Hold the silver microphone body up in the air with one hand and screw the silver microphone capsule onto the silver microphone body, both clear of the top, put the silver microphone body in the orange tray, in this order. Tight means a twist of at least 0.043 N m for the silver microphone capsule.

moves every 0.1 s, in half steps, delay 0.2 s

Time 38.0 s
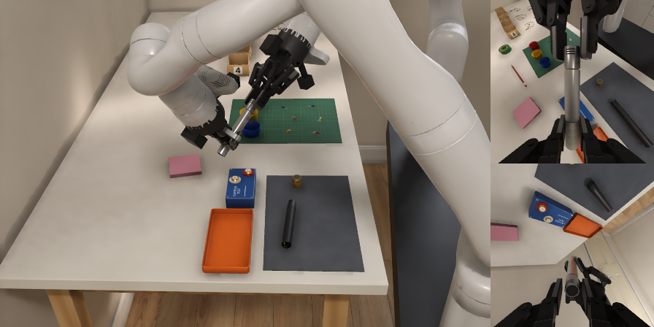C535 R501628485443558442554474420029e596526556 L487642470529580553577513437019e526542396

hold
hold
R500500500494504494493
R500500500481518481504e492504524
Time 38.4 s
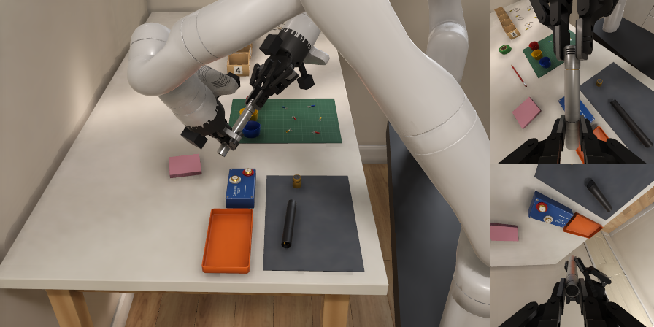C535 R501629485443558442554474420019e596526556 L487642470529580553577513437019e526542396

R500502500468532470500e485510543
R500500500462536465500e483512545
R500500500461538463500e487510537
R500500500463538463500
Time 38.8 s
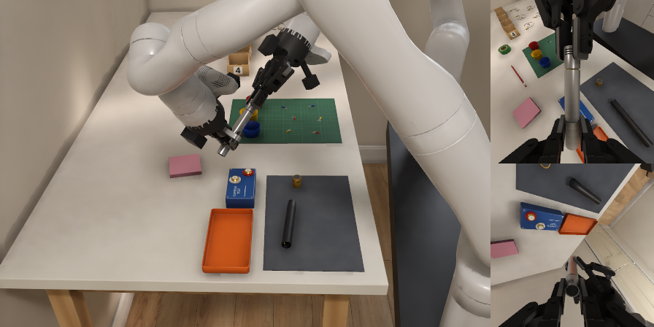C535 R501629485443559442534453419019e595527561 L487642470529580552577513437019e526542396

R500500500461538463500
R500500500457542461500
R500500500453546457500
R500500500449550452500
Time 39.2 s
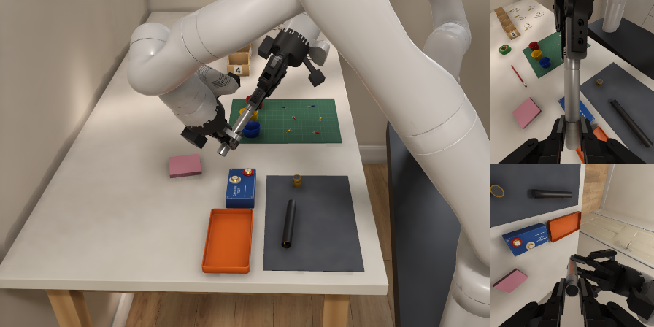C535 R501629485443558442492426433019e592529568 L487642470529580553577513437019e526542396

R498500500444554448500
R500500500442556444500
R500500500440558444500
R500500500440558446500
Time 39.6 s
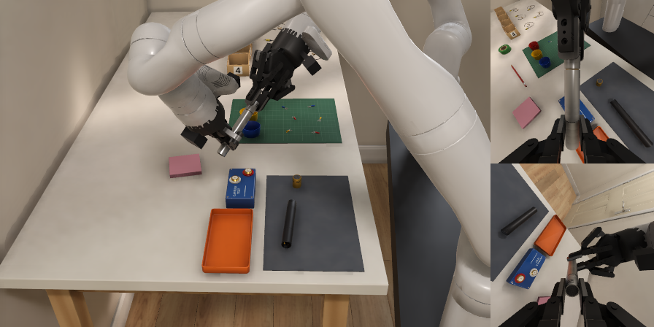C535 R501629485443559442442422478019e590530572 L487642470529580553577513437019e526542396

R500500500442558444500
R500500500442558444500 L500498500502500498500
R500500500442560444500
R500502500442560444500
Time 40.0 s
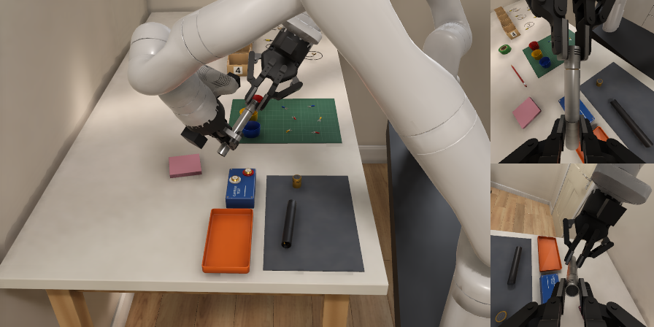C535 R501628485443559442418460540019e588532576 L487642470529580553577513437019e526542396

R500502500442558444500
R500502502442558444500
R500500500442558444500 L500498500
R500500500442560444500
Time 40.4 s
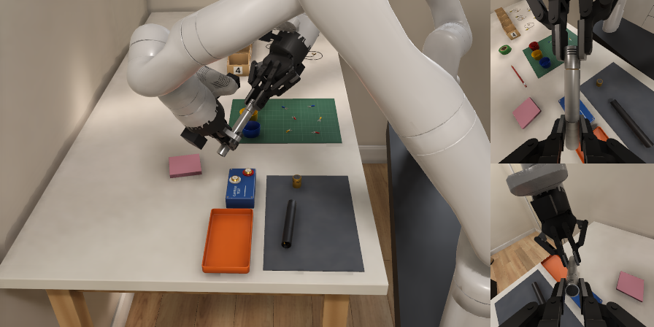C535 R501629485443558442441521578019e587533578 L487642470529580553577513437019e525542396

R500500500442558444500
R502502500442558444500
R500502500442558444500
R500500500442558442500
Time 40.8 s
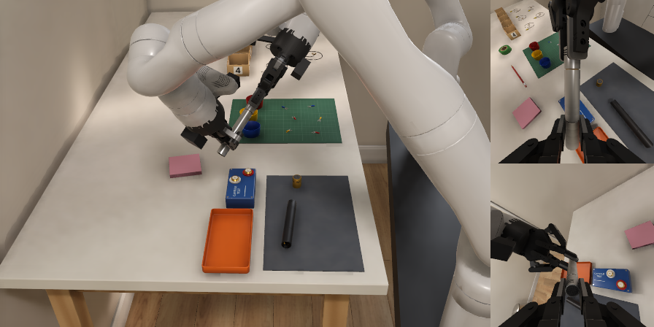C535 R501629485443558442499570571019e586534580 L487642470529580553577513437019e525542396

R500500500442558442500
R500500500442558444500
R500500500442558444500
R500502500442558444500
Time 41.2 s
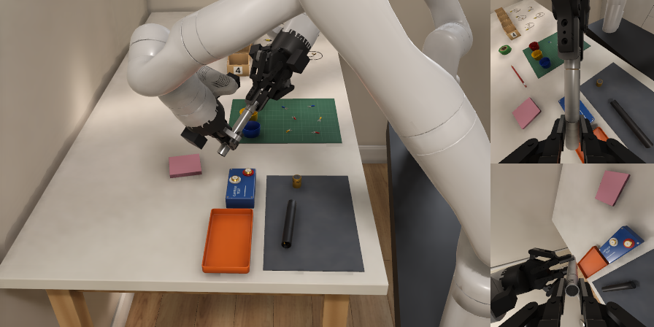C535 R501628485443558442557579523019e585535581 L487642470530580553577513437019e525542396

R500500500444556444500
R500500500446552448500e482520531
R500500500451548454500e475530540
R500502500455544457500e473532540
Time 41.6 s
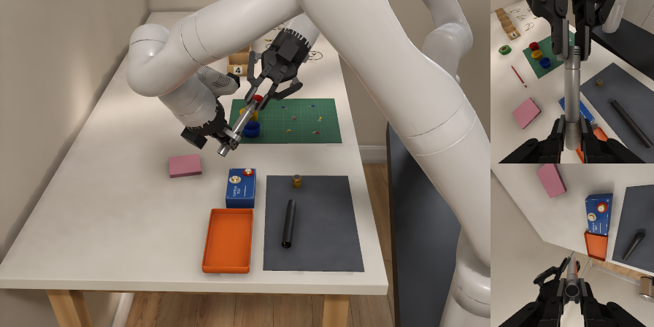C535 R501628485443558442582544463019e583537585 L487642470530579553577513437019e525542396

R500502500459540459500e473532536
R500500500461538463500e473534536
R500500500462536465500e474536534
R500500500470528474500e472536534
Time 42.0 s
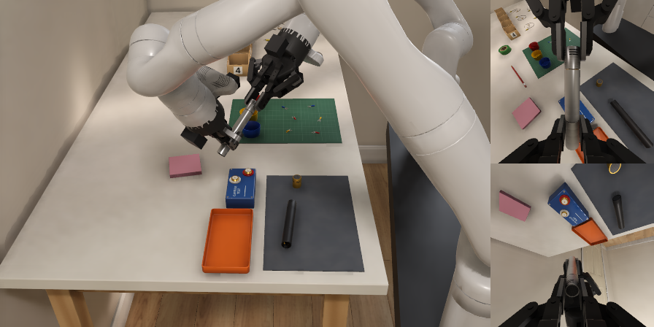C535 R501629485443559443570499429019e577544593 L487642470530579553577513437019e525542396

R500500500487512487500e482524521
Re495508508
hold
hold
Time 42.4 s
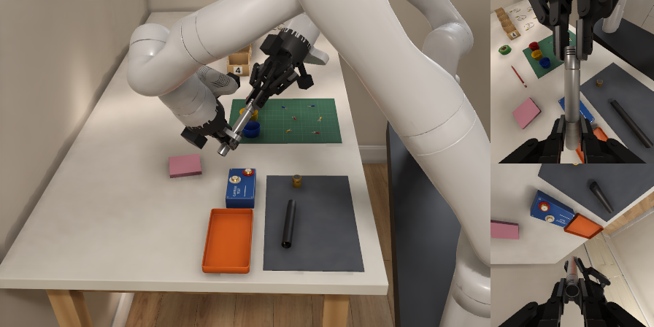C535 R501628485443559442556476421019e572550599 L487642470530579553577513437019e525542396

R500500500500500500510
hold
hold
hold
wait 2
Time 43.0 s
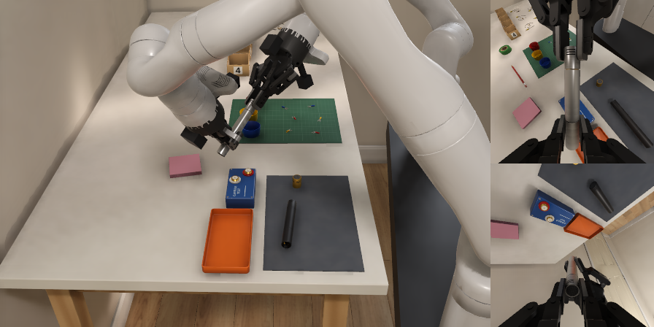C535 R501629485443559442556476421023e572550599 L487642470529579553577513437019e525542396

R500500500509490509500e517478481
R500500500526474526500e541448453
R500498498537462537500e544446447
R502500500543456541500e533460456
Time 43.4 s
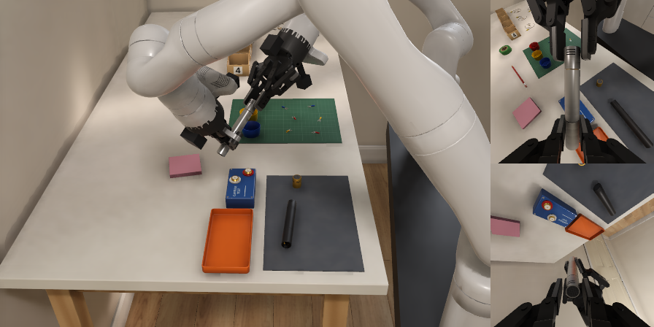C535 R501629485443558442562484423029e574548597 L487642470530579553577513437019e525542396

R500500502547454545500e527470464
R502500500549450548500e520476467
R502500500554446552500e518480473
R500500502558444556500
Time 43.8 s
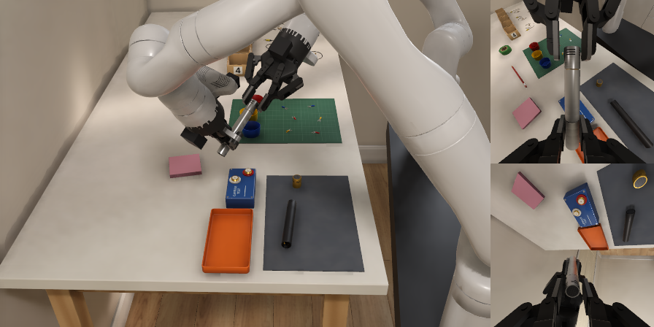C535 R501629485443558442581531451029e581539587 L487642470530579553577513437019e525542396

R500500498558442556500
R500500500558442556500
R500500500560442556500
R500500500560442556500
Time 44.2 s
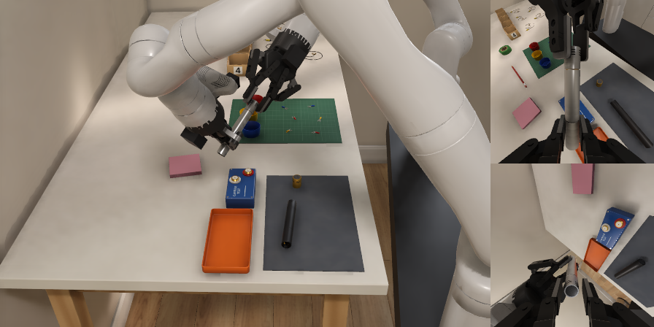C535 R501629485443558442567574509029e584536583 L487642470530579553577513437019e525542396

R500498500558442556500
R500500502558442556500
R500502500558442556500
R500500498558442556500
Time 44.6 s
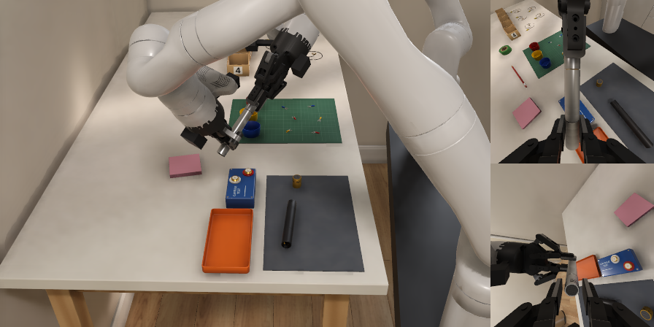C535 R501628485443558442513576564029e586534580 L487642470530579553577513437019e525542396

R500500500558442556500
R500500500558442556500
R500500500558442556500
R502498498558442556500
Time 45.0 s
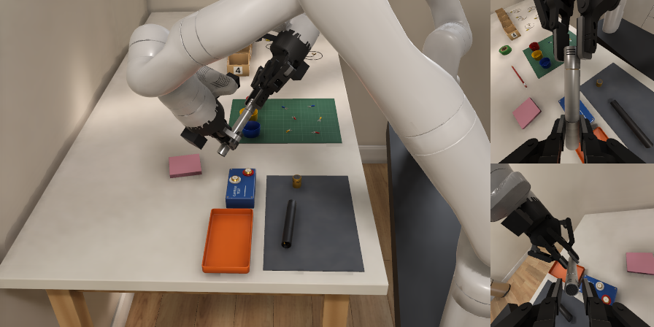C535 R501629485443558442453534581029e587533578 L487642470530579553577513437019e525542396

R500500500558442556500
R500500500558442556500
R500500500558442556500
R500500500560440556500
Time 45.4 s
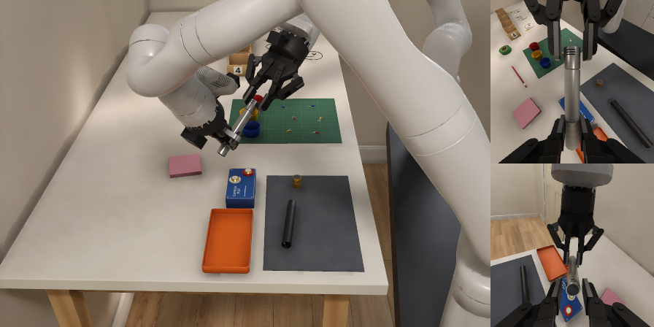C535 R501629485443558442419473552029e588532576 L487642470530579553577513437019e525542396

R500500500560442556500
R500500500558442556500
R502500500556442554500
R498500502554446552500
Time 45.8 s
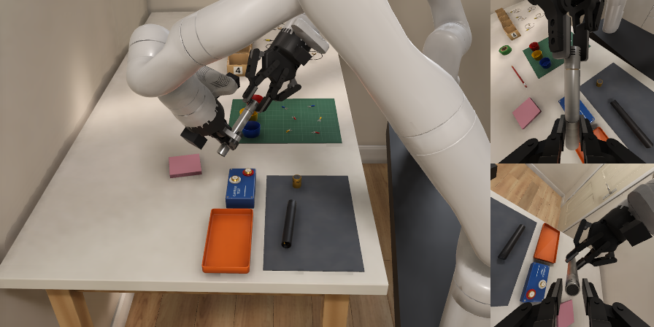C535 R501628485443558442433426493029e590531573 L487642470530579553577513437019e525542396

R500500498551450548500
R500500498545456543500
R500500502543458541500
R502500498541458539500
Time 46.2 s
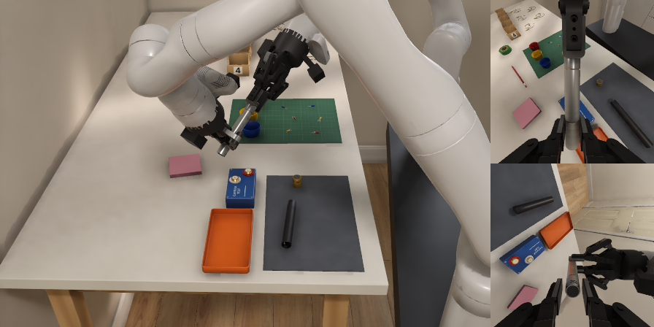C535 R501629485443558442478421442029e591529569 L487642470530579553577513437019e525542396

R500500502541460539500e513490459
R500500500539462537500e516488447
R500500500536466535500e515490453
R500500500534466532500e511494463
